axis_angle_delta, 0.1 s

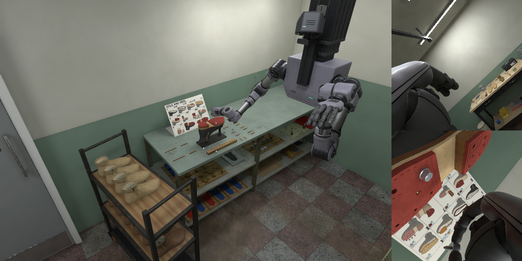R 189 -682 276, -58 -79 -19, 81 -52 -27, 3, tips 15 31 109, 22 56 110, 5 44 67, -12 42 60, -27 38 54. L 514 339 734, 63 20 -75, -77 -1 -64, 96, tips 15 12 123, 26 -105 124, 5 -106 125, -16 -106 122, -40 -102 103. Base. Camera 1322 727 1232, -46 -71 -54, -82 56 -3

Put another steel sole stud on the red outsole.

right position: 0.2 0.0 -0.1; rotation: 0.06 -0.90 -0.44 2.3; gripper: 0.0; thumb: 0.2 0.4 -0.2; index: 0.0 -0.4 -0.2; middle: 0.0 0.0 -0.1; ring: 0.0 0.0 0.0; little: 0.0 0.0 0.0
left position: 0.0 0.0 0.0
base: 0.0 0.0 0.0
